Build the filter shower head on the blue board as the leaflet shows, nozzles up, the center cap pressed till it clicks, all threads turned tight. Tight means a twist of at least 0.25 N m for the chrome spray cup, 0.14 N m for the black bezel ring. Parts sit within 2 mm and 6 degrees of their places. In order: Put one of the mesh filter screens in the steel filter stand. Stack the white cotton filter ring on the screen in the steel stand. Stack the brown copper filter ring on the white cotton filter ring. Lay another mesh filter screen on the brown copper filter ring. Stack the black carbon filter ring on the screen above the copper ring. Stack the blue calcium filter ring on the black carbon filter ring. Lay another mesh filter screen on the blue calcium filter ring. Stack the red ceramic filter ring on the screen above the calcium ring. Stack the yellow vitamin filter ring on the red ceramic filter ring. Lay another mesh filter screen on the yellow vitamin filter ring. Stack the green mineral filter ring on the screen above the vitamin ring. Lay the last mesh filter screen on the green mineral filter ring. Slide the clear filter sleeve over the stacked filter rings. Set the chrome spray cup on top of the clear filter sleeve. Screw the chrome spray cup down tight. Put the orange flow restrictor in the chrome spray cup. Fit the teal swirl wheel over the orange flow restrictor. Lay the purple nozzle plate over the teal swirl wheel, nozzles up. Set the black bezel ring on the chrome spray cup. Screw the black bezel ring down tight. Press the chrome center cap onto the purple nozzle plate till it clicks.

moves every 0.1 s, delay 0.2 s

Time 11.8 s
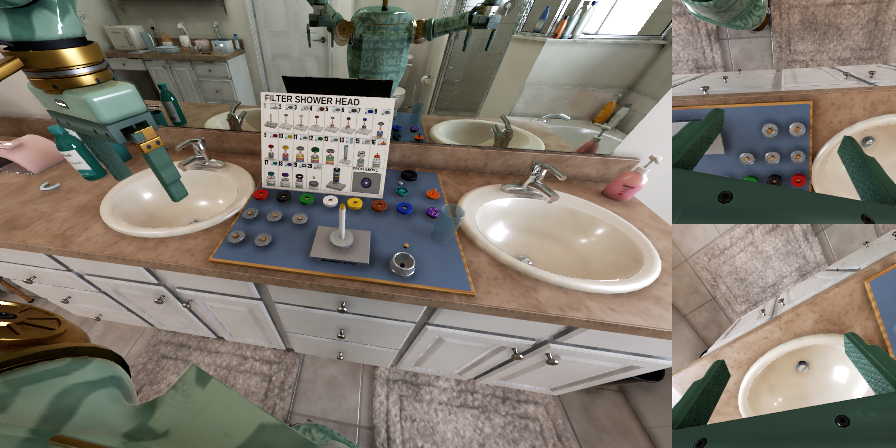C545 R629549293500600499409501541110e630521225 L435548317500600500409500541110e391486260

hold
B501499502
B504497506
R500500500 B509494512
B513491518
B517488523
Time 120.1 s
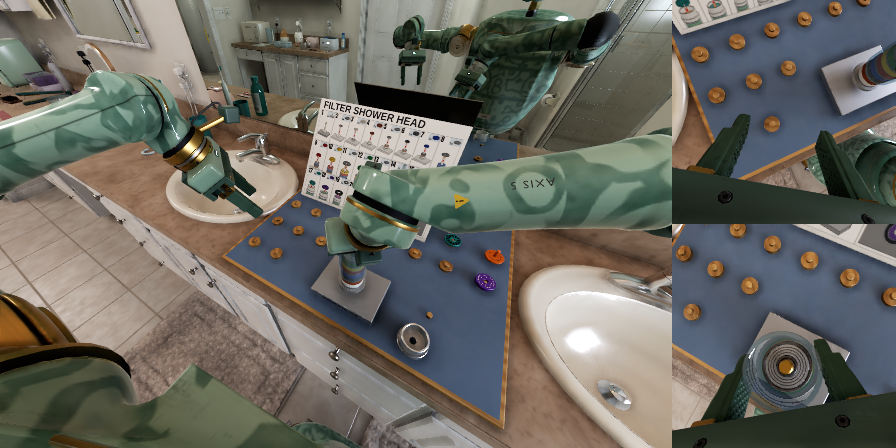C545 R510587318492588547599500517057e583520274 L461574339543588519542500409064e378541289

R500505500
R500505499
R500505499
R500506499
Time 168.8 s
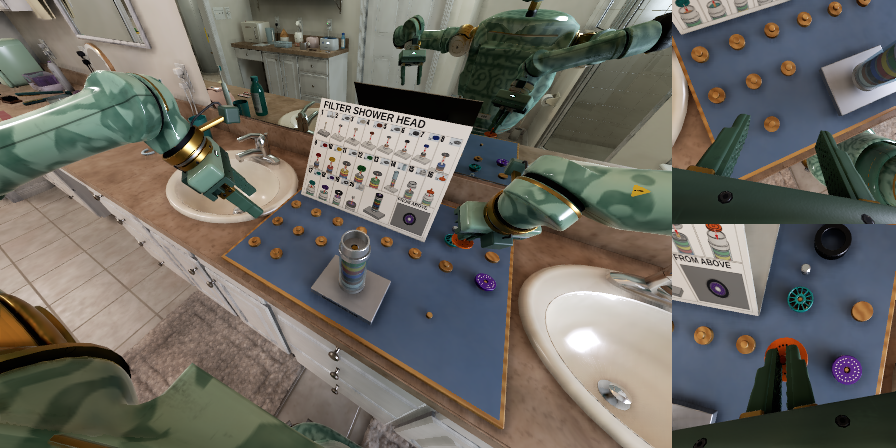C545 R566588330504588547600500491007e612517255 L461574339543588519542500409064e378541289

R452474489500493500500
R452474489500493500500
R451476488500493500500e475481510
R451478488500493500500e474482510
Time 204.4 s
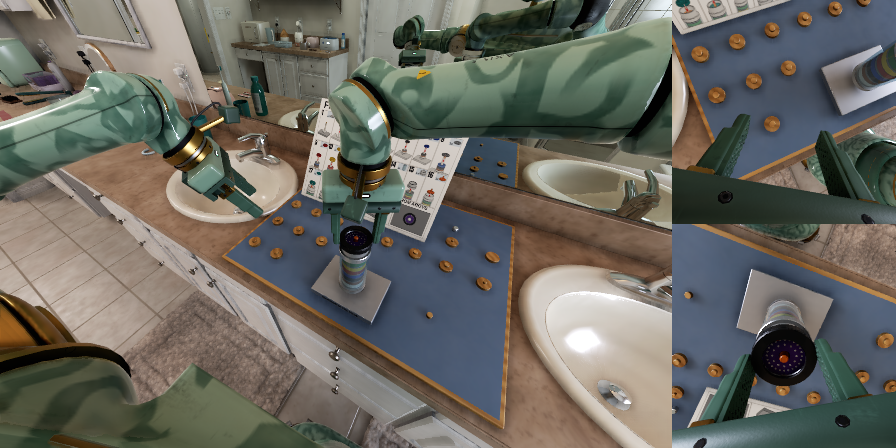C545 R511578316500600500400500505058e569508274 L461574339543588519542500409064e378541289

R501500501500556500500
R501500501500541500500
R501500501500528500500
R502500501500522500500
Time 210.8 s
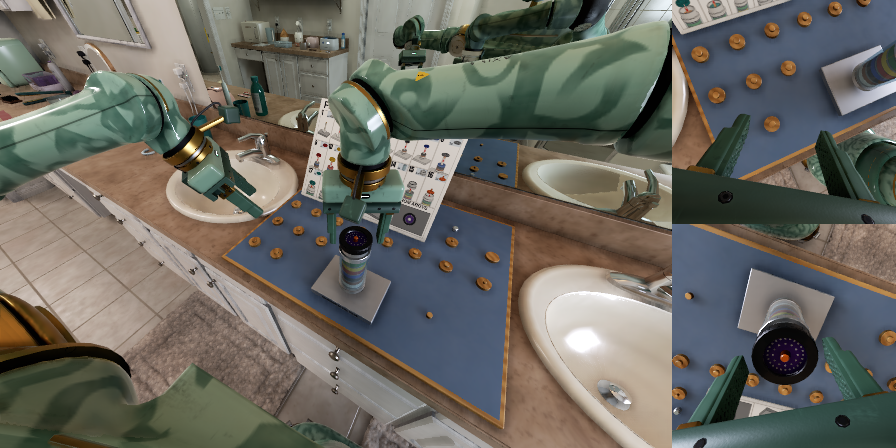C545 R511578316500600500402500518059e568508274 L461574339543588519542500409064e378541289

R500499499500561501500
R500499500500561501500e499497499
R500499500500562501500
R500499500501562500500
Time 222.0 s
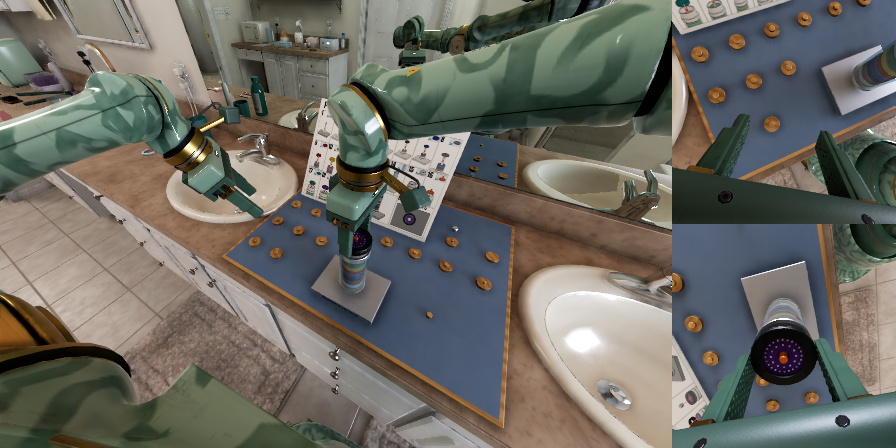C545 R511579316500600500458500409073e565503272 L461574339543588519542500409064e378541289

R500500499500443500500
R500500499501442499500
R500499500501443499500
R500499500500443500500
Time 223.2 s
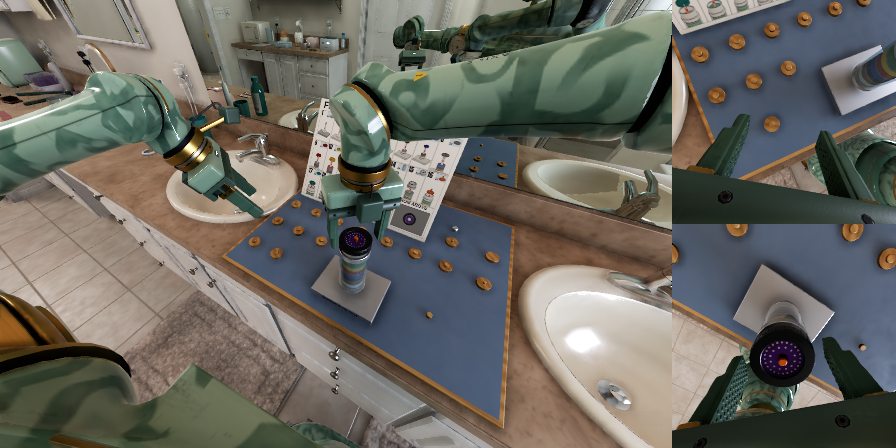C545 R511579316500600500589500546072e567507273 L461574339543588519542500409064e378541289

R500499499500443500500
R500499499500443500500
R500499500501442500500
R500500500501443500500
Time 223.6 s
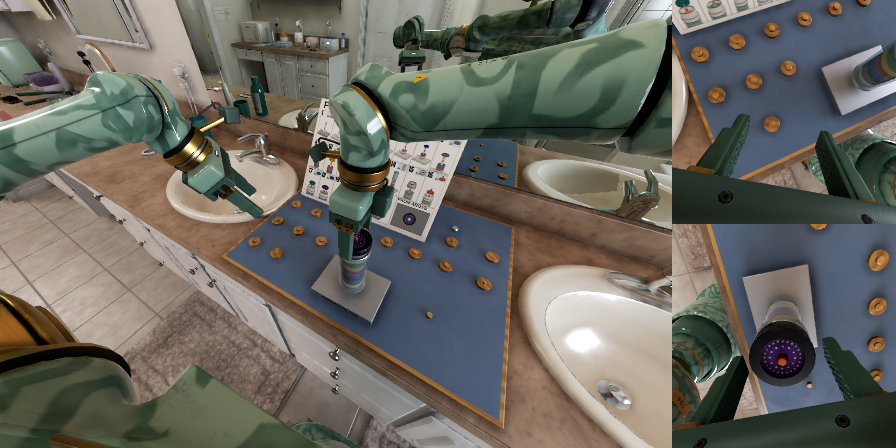C545 R511579316500600500527500596072e568508274 L461574339543588519542500409064e378541289

R500500499500443500500
R500500499500443499500
R500500500500443499500
R500500500500443500500
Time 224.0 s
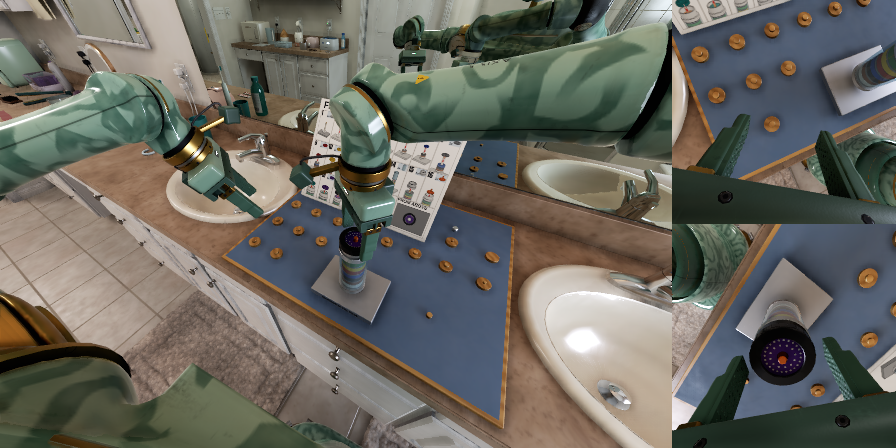C545 R511579316500600500439500579072e568508274 L461574339543588519542500409064e378541289

R500499499500447500500
R500499499500466500500
R500499499500487500500
hold
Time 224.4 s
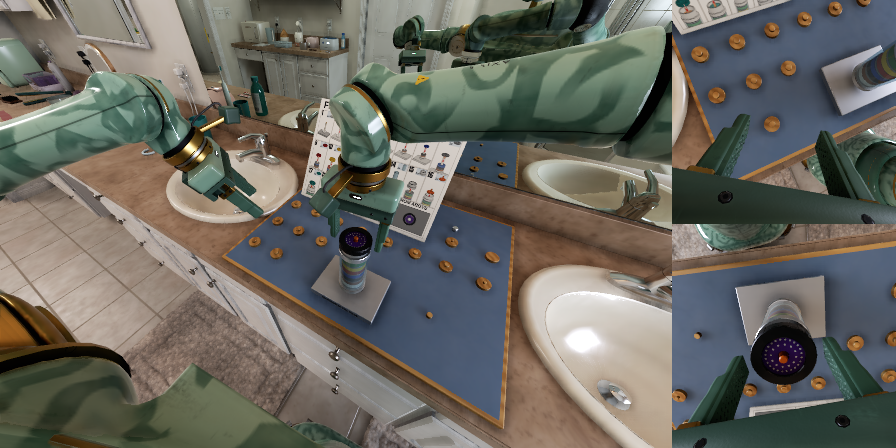C545 R511579316500600500405500531072e569509274 L461574339543588519542500409064e378541289

hold
R500500500500525500479
R500500500500549500500
R500500499500560500500
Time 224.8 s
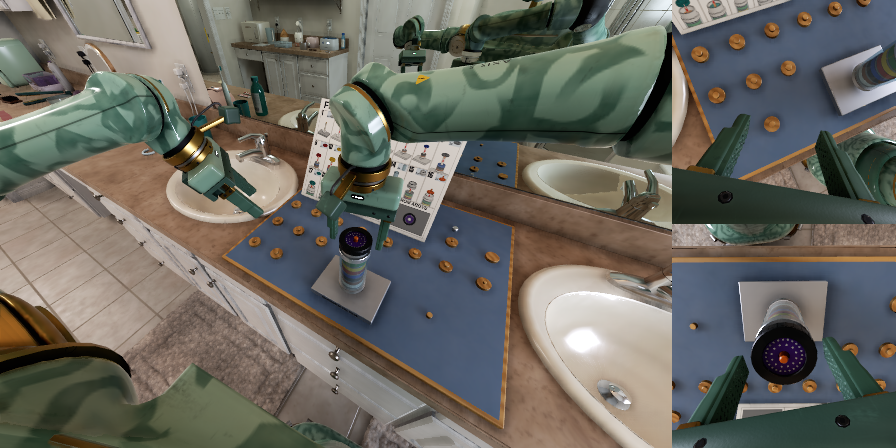C545 R511579316500600500409500541058e569509274 L461574339543588519542500409064e378541289

R500500500500561500500
R500500500500562500500
R500500500500562500500
R499500500500561501500e498495498
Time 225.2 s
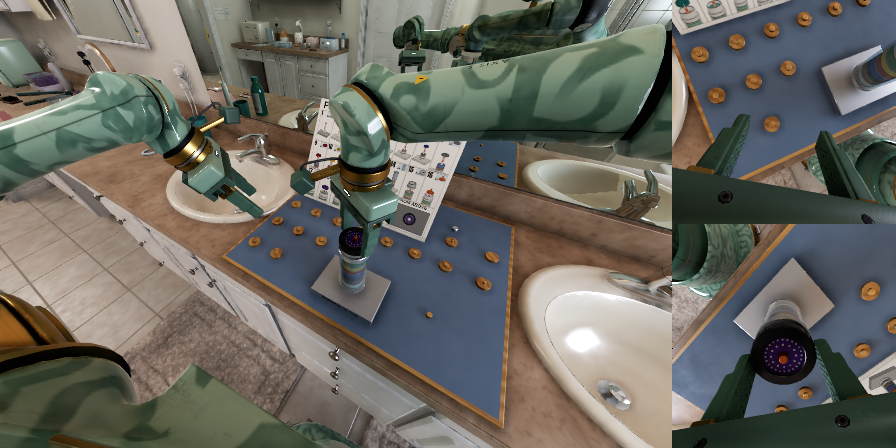C545 R511579316500600500474500596058e568508274 L461574339543588519542500409064e378541290

R499500501500561501500
R499500501500561501500
R500500502500562501500
R500500502500562501500
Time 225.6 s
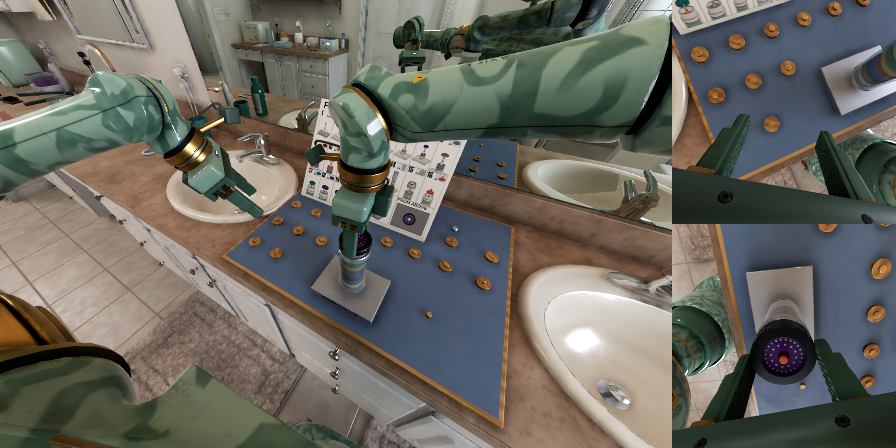C545 R511579316500600500557500582058e567507274 L461574339543588519542500409064e378541290

R500500502500561501500
R500500502500561501500
R500500503500561501500
R501500503501562501500
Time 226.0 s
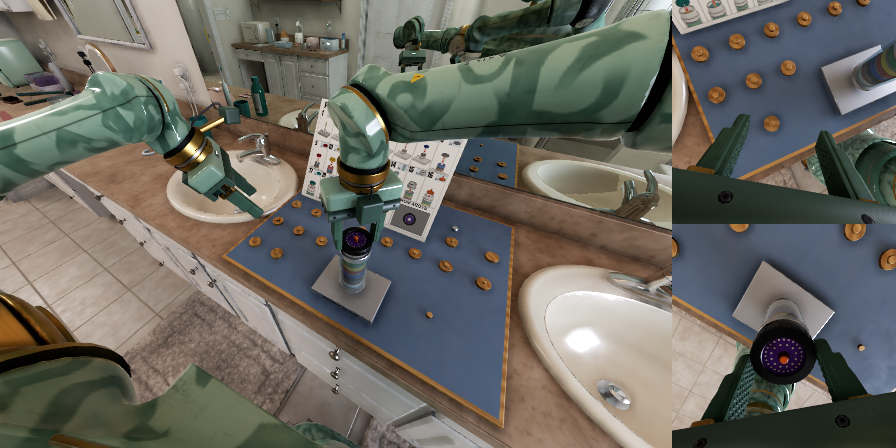C545 R511579316501600500600499507058e567506273 L461574339543588519542500409064e378541290

R501500503501560501500
R501500503501556501500
R502500502501550501500
R502500502501546501500
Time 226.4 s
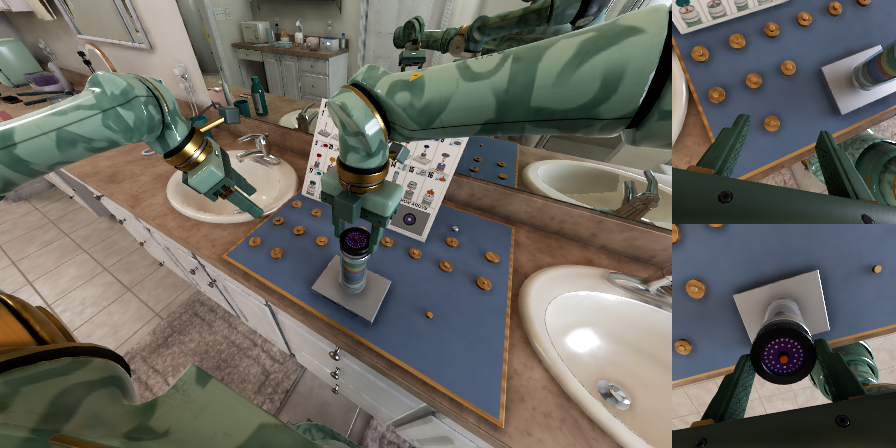C545 R511579316500600499573499431059e566505273 L461574339543588519542500409064e378541290

R500500500500543500500
R499499500500536500500
R499499500500530500500
R500499501501519500500
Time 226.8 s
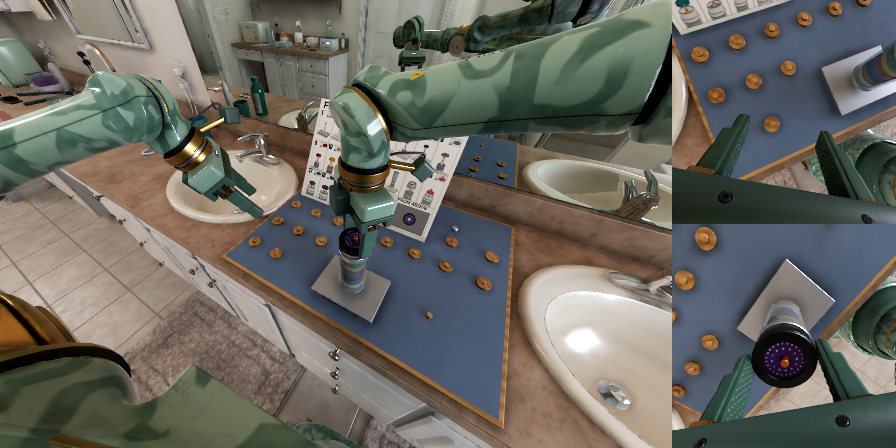C545 R511579316500600500525500403059e566504273 L461574339543588519542500409064e378541289

hold
hold
hold
R500500500500500500500
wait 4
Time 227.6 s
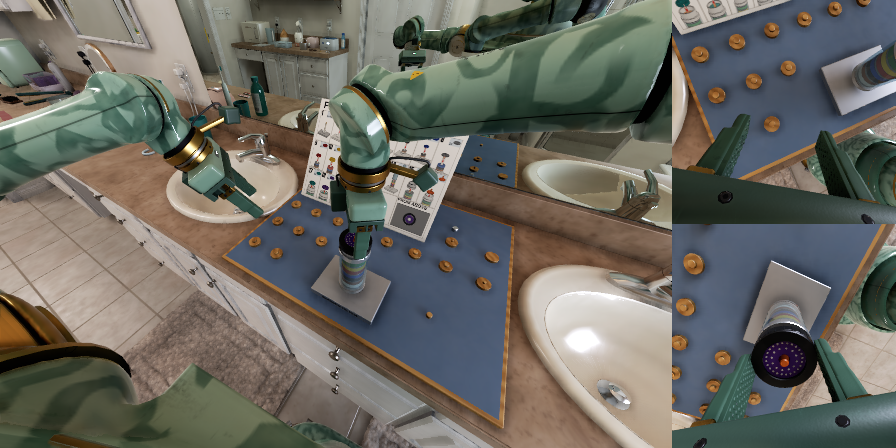C545 R512579316500600500510500401058e566504272 L461574339543588519542500409064e378541289

hold
hold
hold
R500500500500500500518
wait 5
R500497499
R500487500500502500500
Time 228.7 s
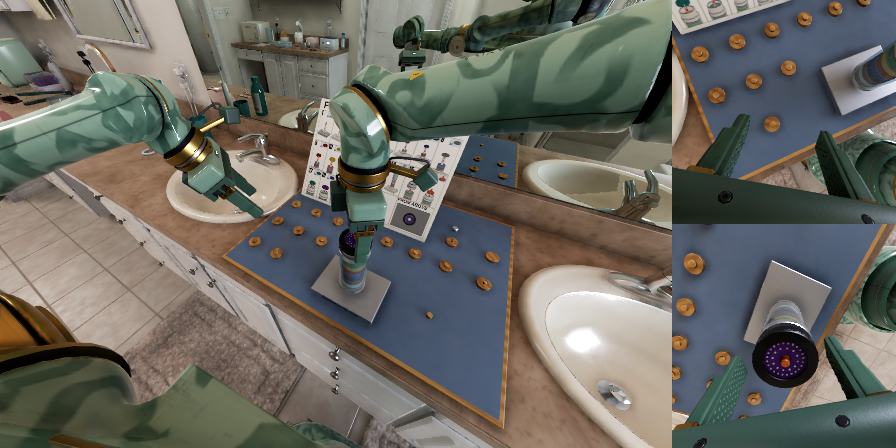C545 R512579316500600500510500401076e566504272 L461575339543588519542500409064e378541289

R505478503501499500500
R521478511501488497500
R538486520501478494500
R547496526502474493500
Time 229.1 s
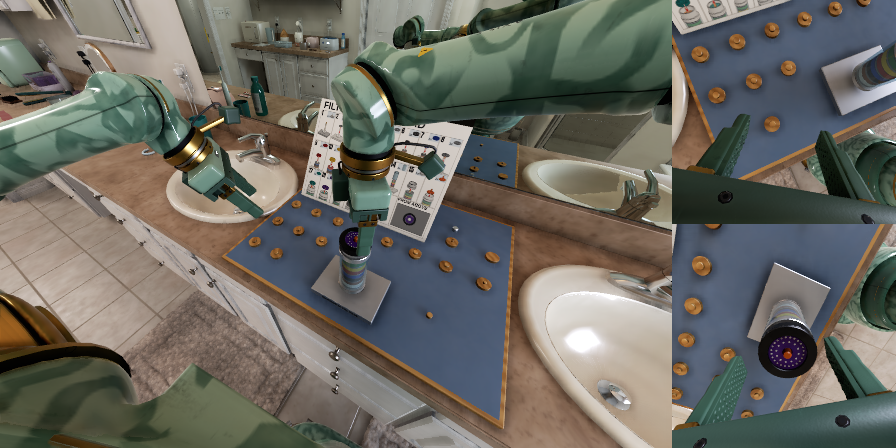C545 R517572319503600501520500402076e567501271 L461574339543588519542500409064e378541290

R550503528503472492500
R550508528505469491500
R551510529506465491500
R549511529507466492500
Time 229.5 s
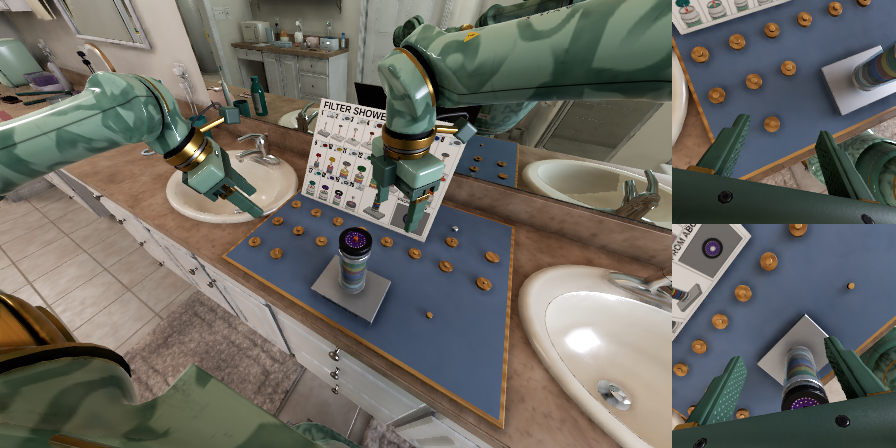C545 R535573330511599507554500416076e573502270 L461575339543588519542500409064e378541289

R549512529508467493500
R548513529508468494500
R547513529508469495500
R546513529509469497500
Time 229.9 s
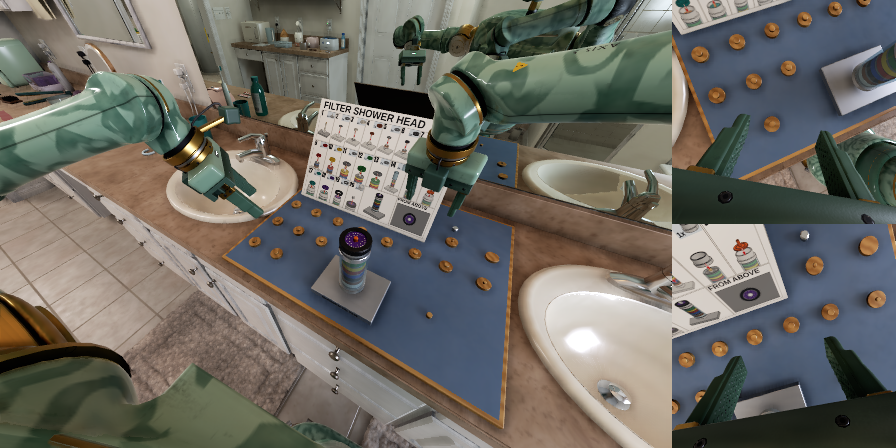C545 R558579344513596525590500456076e584506269 L461574339543588519542500409064e378541289

R546513529510468498500
R544515528510468499500
R541521526510469499500
R534531522509473500500
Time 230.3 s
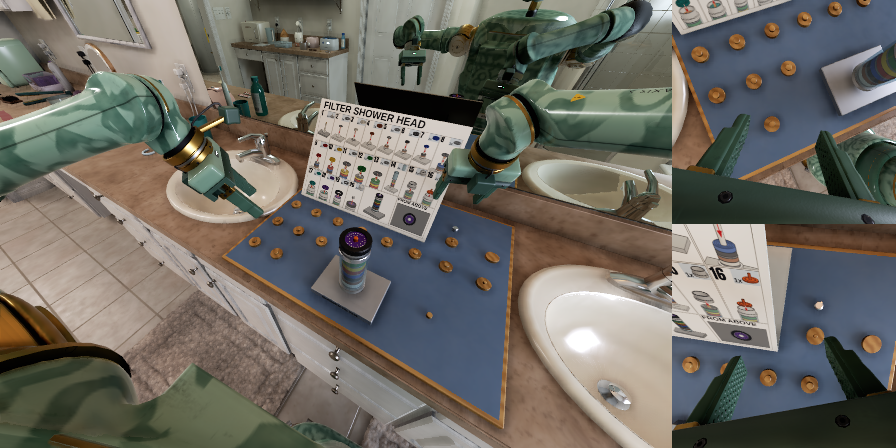C545 R574584355501592538600501495076e597517267 L461574339543588519542500409064e378541289

R527541518507479500500
R518546512504488500500
R510546507
R504536503
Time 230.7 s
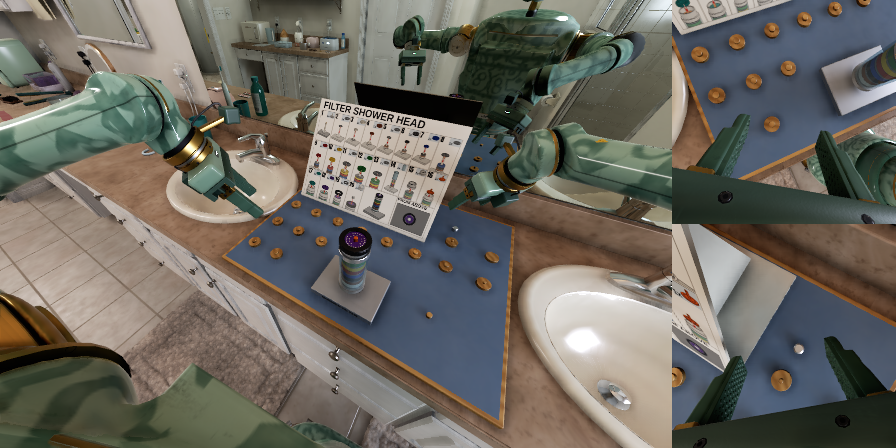C545 R586600362489589545597500525076e602534267 L461574339543588519542500409064e378541289

R500523501
R499511500
hold
hold
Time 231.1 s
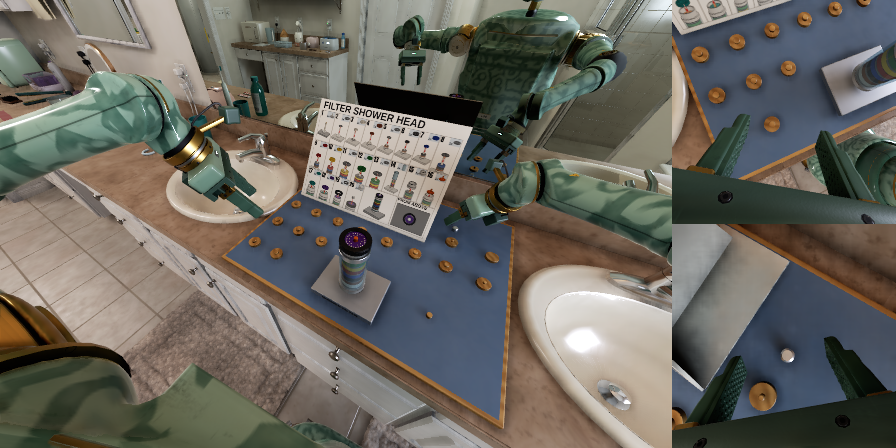C545 R587611363488588545597500526076e600542269 L461574339543588519542500409064e378541289

R499501499500500501460
R499508501500500501460
R499516502500500500472
R499518503
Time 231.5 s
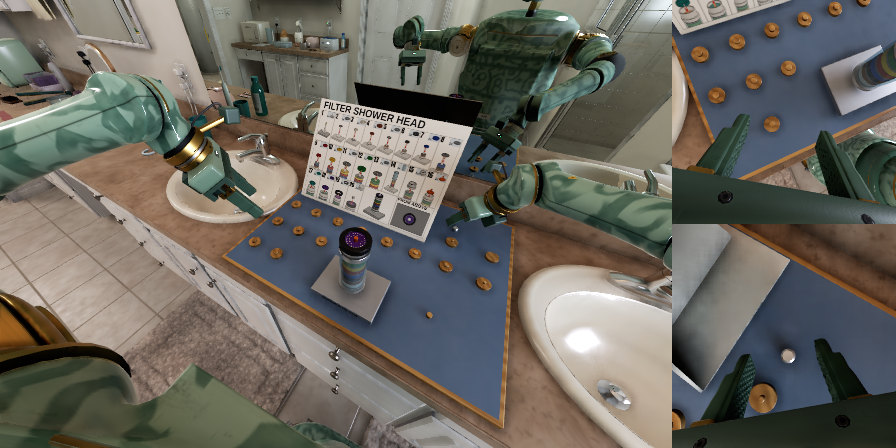C545 R587613363487588545597500526030e600543269 L461574339543588519542500409064e378541289

R499515503
R499507502
R500503500
hold
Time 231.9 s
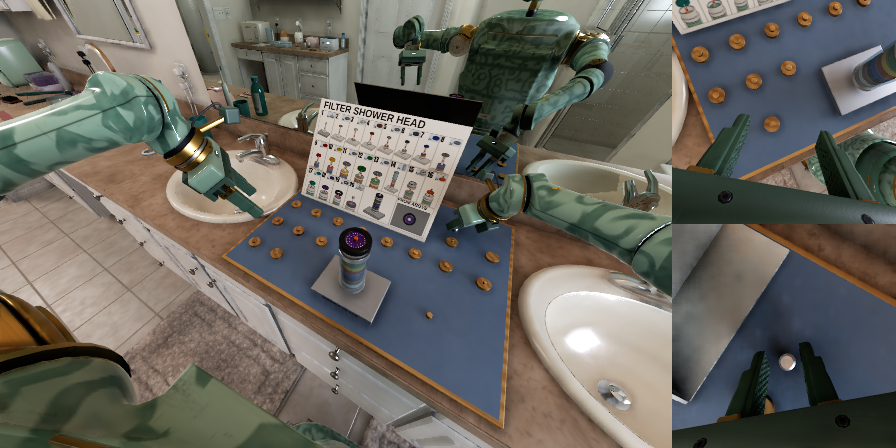C545 R587619364488588545597500526030e597548270 L461575339543588519542500409064e378541289

hold
R500499499500500500470
hold
hold
R500499500
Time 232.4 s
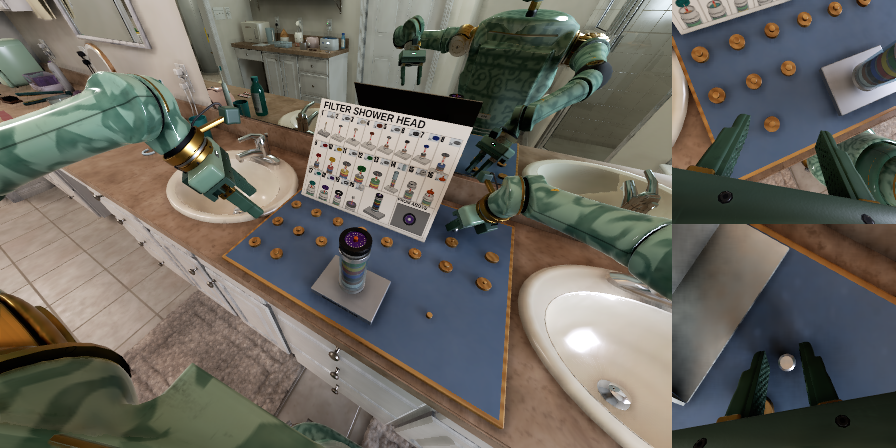C545 R587619364488588545597500526015e597548270 L461575339543588519542500409064e378541289

R499497500
R498488499
R496477497
R487467491500501500500
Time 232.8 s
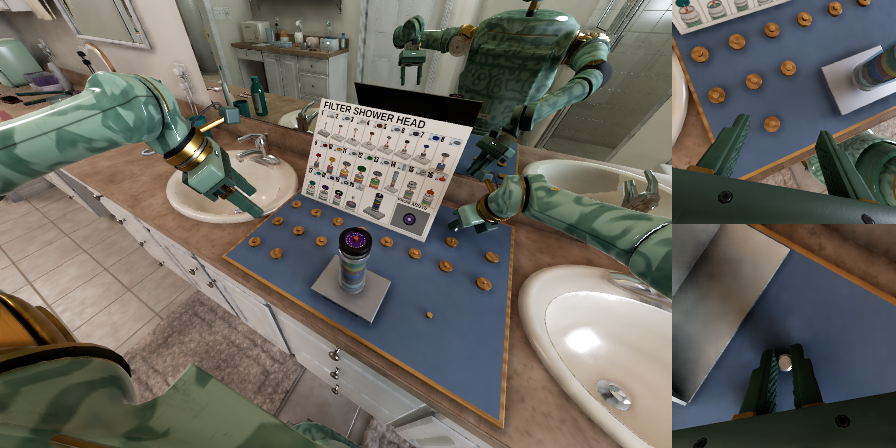C545 R586617364488588545597500526014e597546270 L461575339543588519542500409064e378541289

R476460485
R470458481500501500500
R467458480e505458491
R467459480499501501500
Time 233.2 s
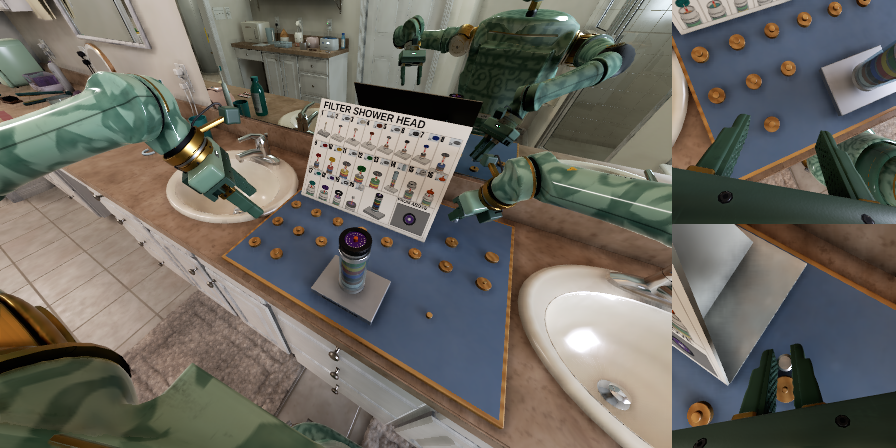C545 R578602359489588546597499524014e603532266 L461575339543588519542500409064e378541289

R466459479499501500500
R466459479499501500500
R464460478500501500500
R461465476500502501500
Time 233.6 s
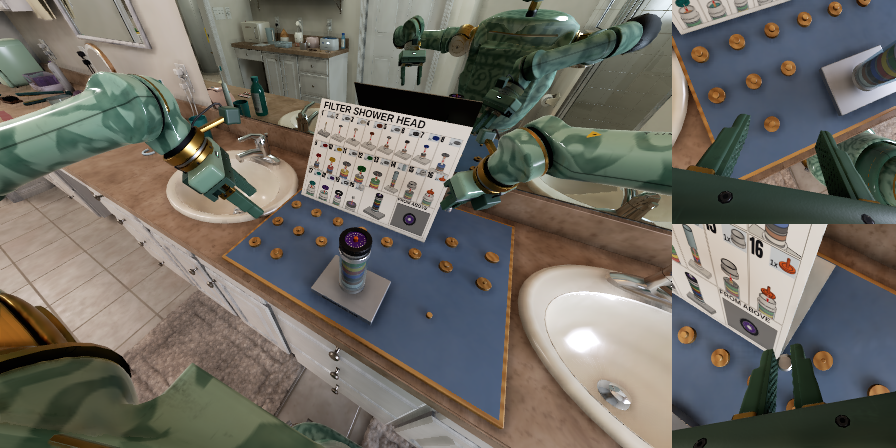C545 R565585351490588546597499523014e602517263 L461575339543588519542500409064e378541289

R458471475
R455477474499501500500
R453484472499501500500
R453491471
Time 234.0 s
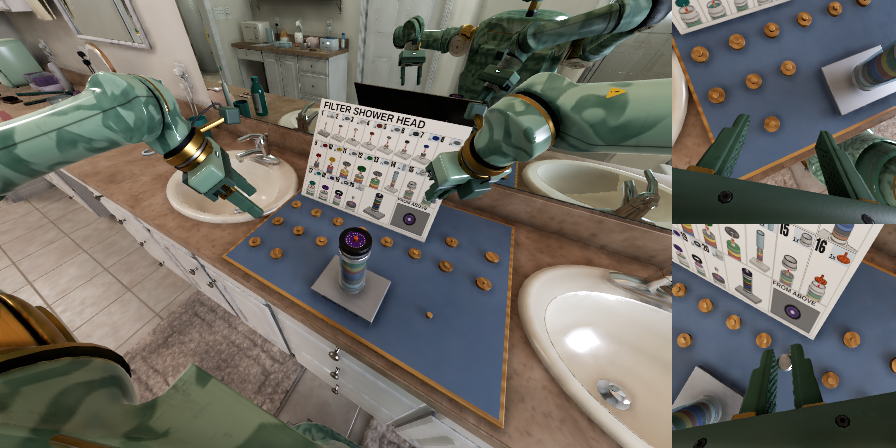C545 R548572340490588546598500520014e597505261 L461575339543588519542500409064e378541289

R452496471500501500500
R451499470
R452500471500501500500e470485505
R457500473
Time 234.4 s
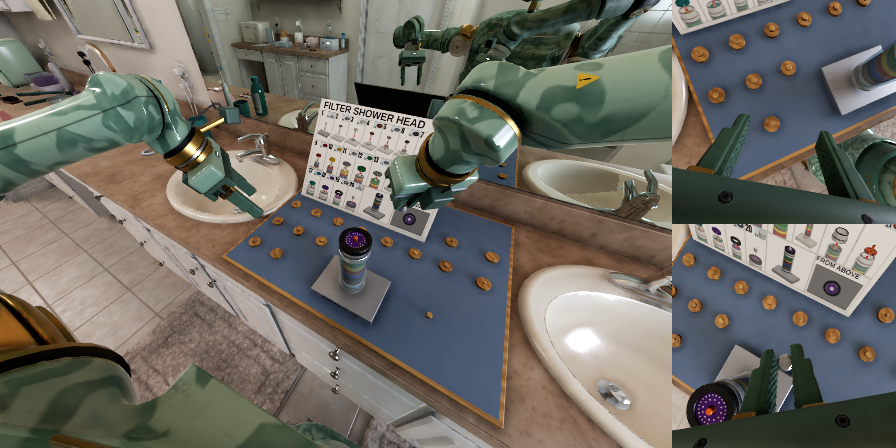C545 R528570328492588547598500519014e588498262 L461575339543588519542500409064e378541289

R462502477499501501500
R472505483499501501500
R483507490
R493504495
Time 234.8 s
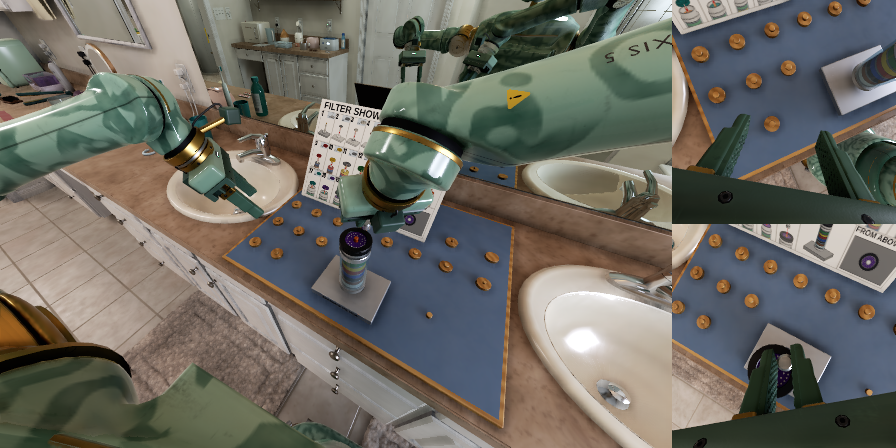C545 R512571319492588546599500517014e577494264 L461575339543588519542500409064e378541289

R498501498
hold
hold
hold
hold
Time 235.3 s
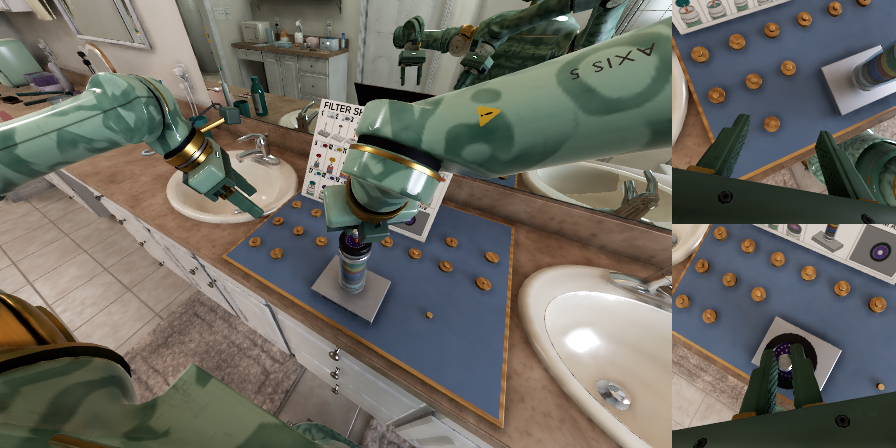C545 R511572318492588546599500517014e576495265 L461575339543588519542500409064e378541289

hold
hold
R500500500
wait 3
R501502499
R502505499
R501506499
R500506499
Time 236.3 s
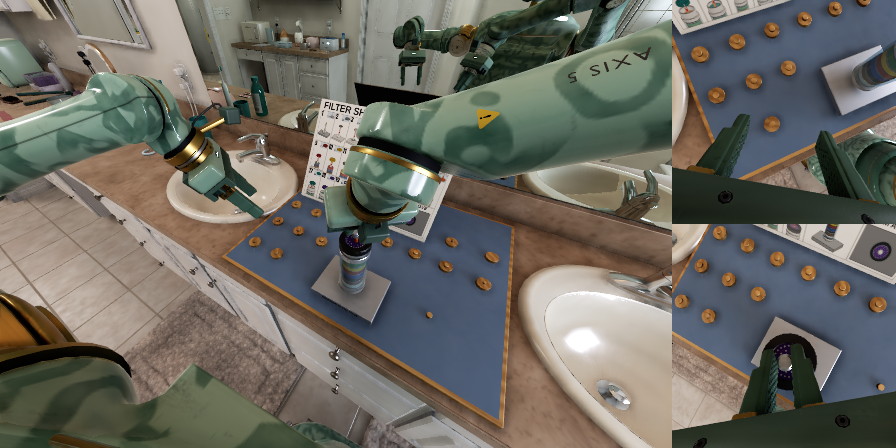C545 R511573318492588546599500517014e576495265 L461575339543588519542500409064e378541289

R500505499
R500504500
R500502500
hold
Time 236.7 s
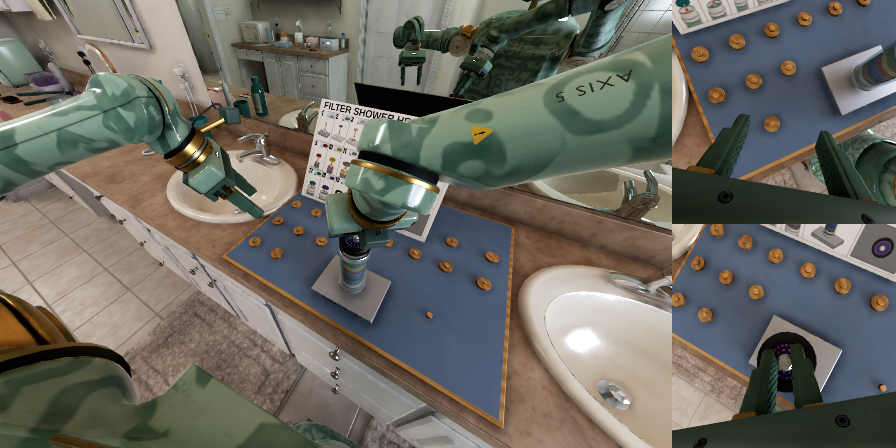C545 R511575318492588546599500517014e576496266 L461575339543588519542500409064e378541289

hold
R500504500
R500507501
R500510501
R500512502
R500513502
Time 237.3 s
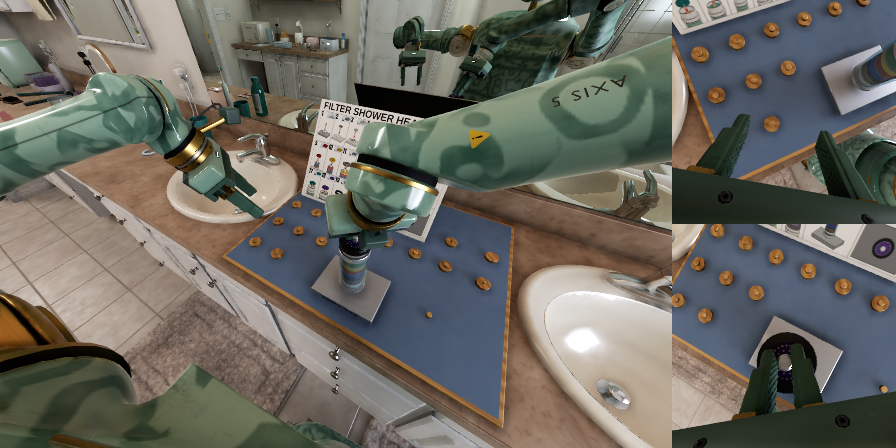C545 R511576318492588547599500517014e576497266 L461575339543588520542500409064e378541290

hold
hold
R500506500
R501501499
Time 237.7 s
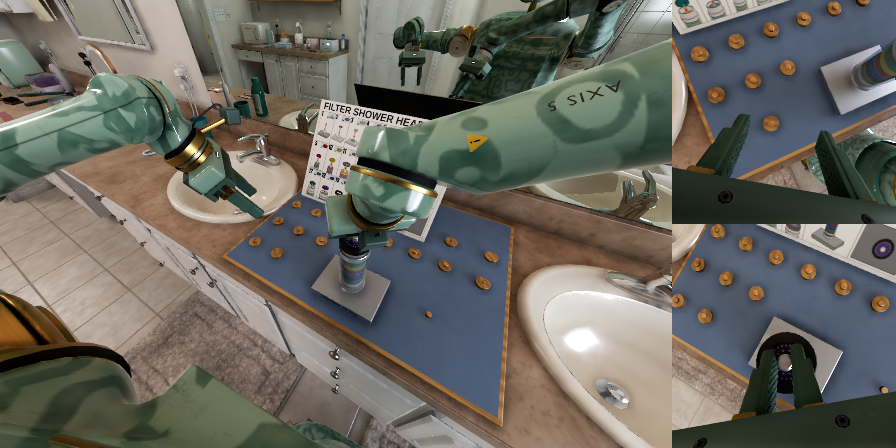C545 R511576318492588547599500517014e576497267 L461575339543588520542500409064e378541290

R501499499
R500497499
hold
R500498499
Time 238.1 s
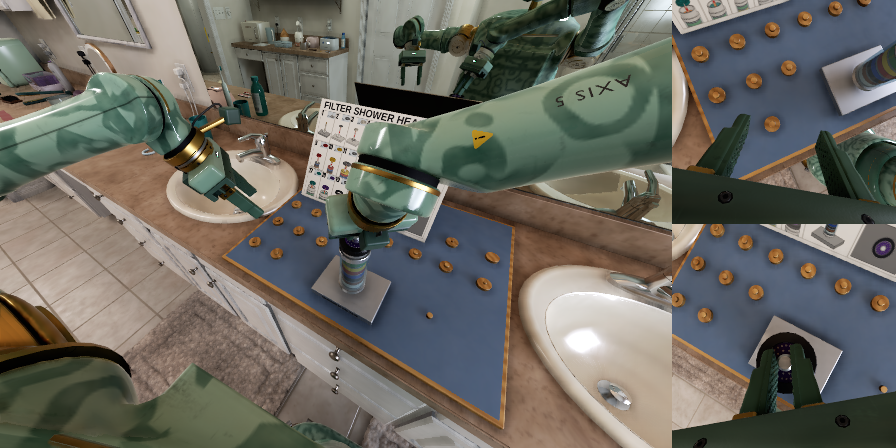C545 R511576317492588546599500517014e576496266 L461575339543588519542500409064e378541289

hold
hold
R500498499500500500520
hold
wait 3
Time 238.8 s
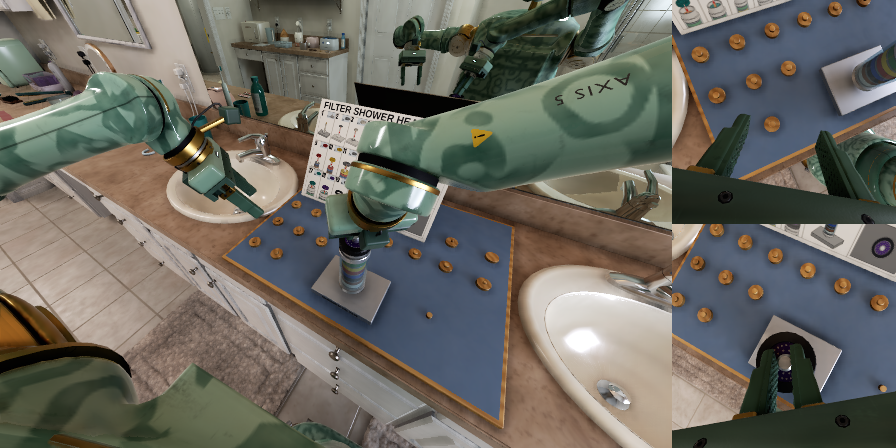C545 R511575317492588546599500517015e576496266 L461575339543588519542500409064e378541289

hold
R501498499
R502489499
R506478499
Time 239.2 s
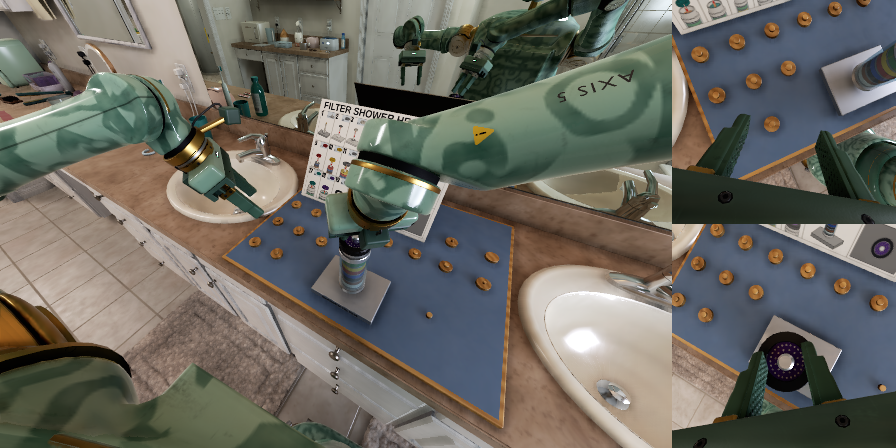C545 R511575317492588546599500517034e576496265 L461575339543588519542500409064e378541289

R522472500
R539472500
R551476500e539491472
R554483500
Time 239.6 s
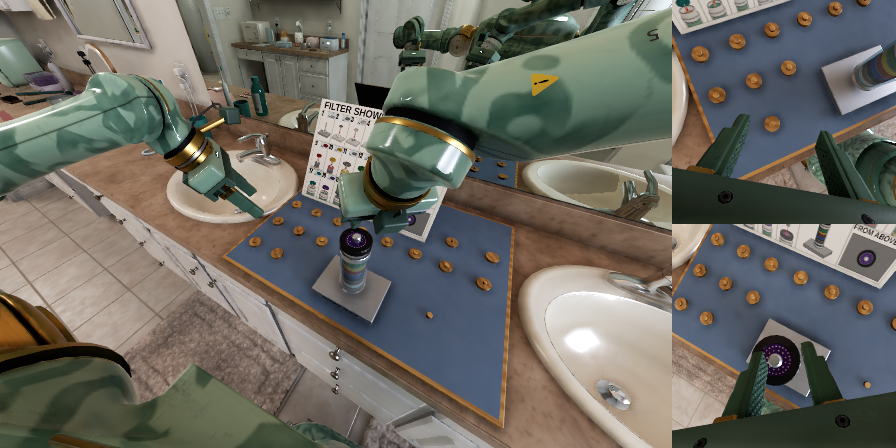C545 R520565318492588546599500517034e585492259 L461575339543588519542500409064e378541289

R553492500
R550500500
R537507501
R521511500
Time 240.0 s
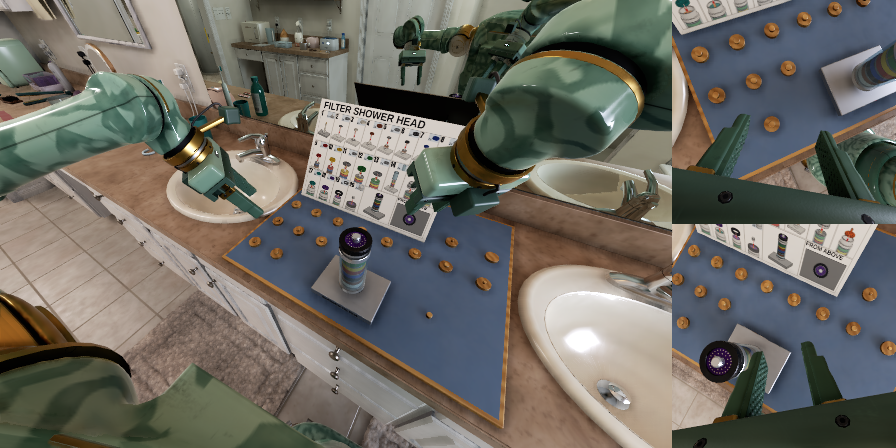C545 R544561318491588546599501517034e601493248 L461575339543588519542500409064e378541289

R508508500
hold
hold
hold
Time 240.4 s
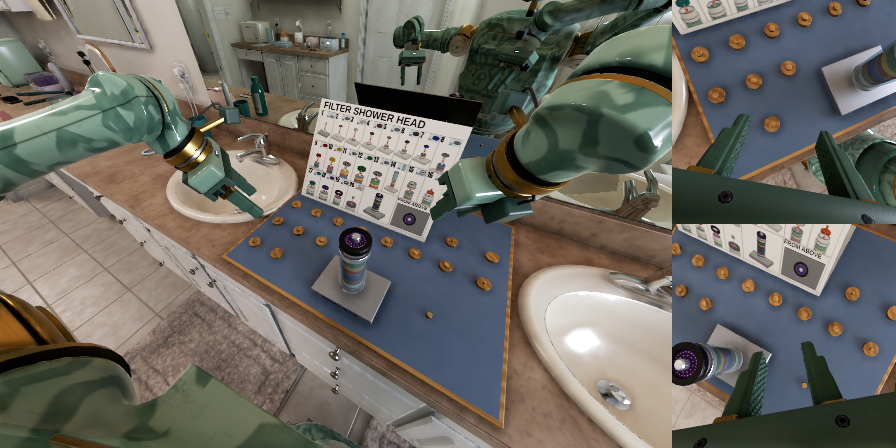C545 R547563318492588546598500517034e605495247 L461575339543588519542500409064e378541289

hold
hold
hold
hold
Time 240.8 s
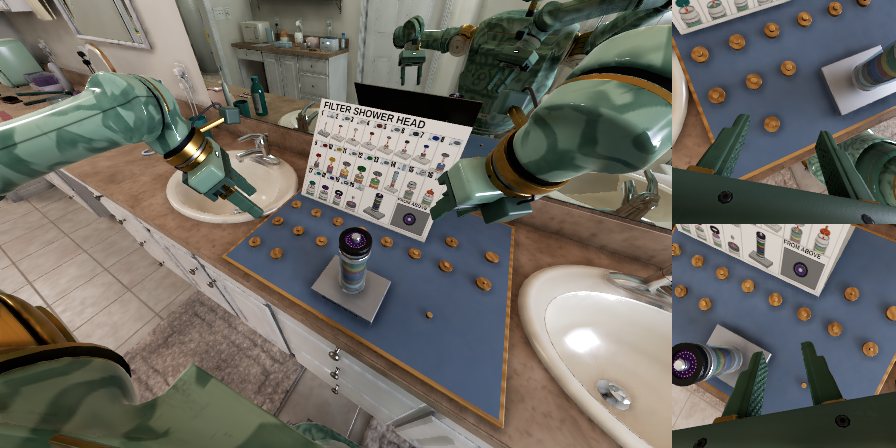C545 R547563318492588546599500517034e605495247 L461575339543588519542500409064e378541289

hold
hold
hold
hold
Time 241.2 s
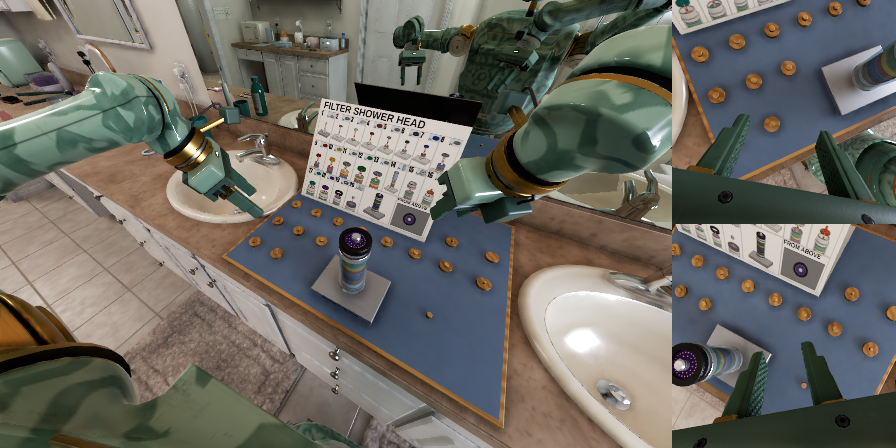C545 R547563318492588546599500517034e605495247 L461575339543588519542500409064e378541289

done
